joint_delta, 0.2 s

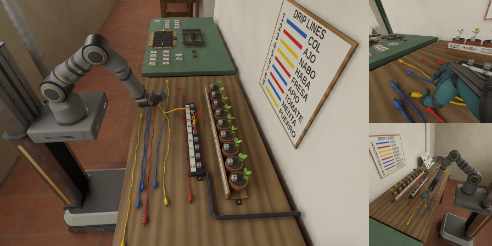R joints 5 46 12 115 102 40 -94, 446 212 869, -29 69 -67, 94 33 -7, 13, tips 15 22 90, 14 57 91, 5 37 62. Torso joints 593. Base. Camera 547 -758 1613, 4 71 -70, 100 -6 0

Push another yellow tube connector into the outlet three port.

R493557500475529503452500t500500500i500501500m500500500 B500500500
